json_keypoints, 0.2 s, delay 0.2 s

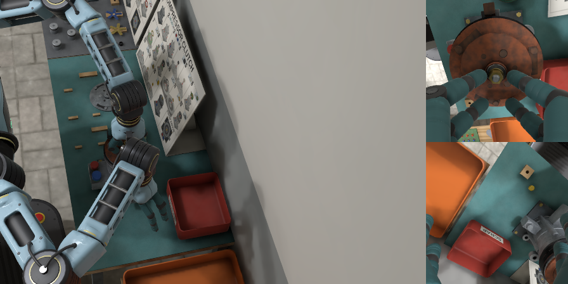R 368 -315 237, 0 0 -100, -51 86 0, 112, tips 19 -74 126, 19 74 126, -19 74 126, -19 -74 126. L 398 -130 203, 0 0 -100, 98 -22 0, 21, tips 18 18 131, 19 -19 131, -19 -17 131, -19 18 131. Base. Camera 135 -960 1553, 30 48 -82, 93 -35 13
{"right": {"points": [368.2, -315.0, 356.9, 401.8, -371.8, 237.0, 335.0, -258.2, 236.9], "thumb": [18.5, -74.2, 126.2], "index": [18.6, 73.7, 126.2], "middle": [-18.6, 74.1, 126.4], "ring": [-18.6, -73.8, 126.2]}, "left": {"points": [398.5, -130.1, 323.2, 418.3, -134.1, 203.2, 378.6, -125.1, 203.2], "thumb": [18.2, 18.1, 130.9], "index": [18.6, -18.8, 131.1], "middle": [-18.6, -17.4, 131.0], "ring": [-18.6, 17.8, 131.3]}, "base": [0.0, 0.0, 0.000]}

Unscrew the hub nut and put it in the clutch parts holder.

{"right": {"points": [368.4, -314.9, 356.7, 401.9, -371.7, 236.8, 335.1, -258.2, 236.7], "thumb": [18.5, -74.7, 125.8], "index": [18.6, 74.2, 125.6], "middle": [-18.6, 73.9, 125.8], "ring": [-18.6, -74.1, 126.0]}, "left": {"points": [384.4, -117.1, 323.0, 390.4, -135.9, 202.9, 378.8, -97.6, 203.0], "thumb": [18.2, 17.9, 131.0], "index": [18.6, -18.7, 131.5], "middle": [-18.6, -18.0, 130.9], "ring": [-18.6, 18.3, 131.5]}, "base": [-0.1, 0.1, 0.000]}
